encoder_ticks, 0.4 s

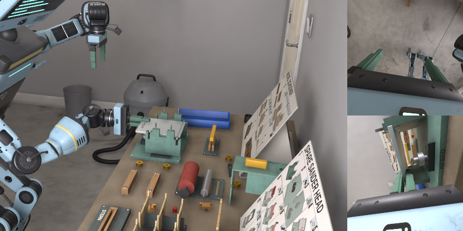R joints 69 1 -54 92 -47 -63 157, 657 13 75, 100 -1 0, 0 0 -100, 7. L joints 140 63 -77 125 -66 108 -113, 386 281 211, 0 0 -100, 0 -100 0, 110. Torso joints 320. Base. Camera 982 -1524 752, -13 92 -38, 99 16 4
2829,2062,1430,3092,1509,1333,3830,7,3646,2764,1169,3468,1293,3276,758,110,320,0,0,2048

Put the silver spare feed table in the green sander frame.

2821,2063,1426,3080,1488,1343,3846,0,3646,2764,1169,3469,1294,3276,759,110,320,0,0,2048
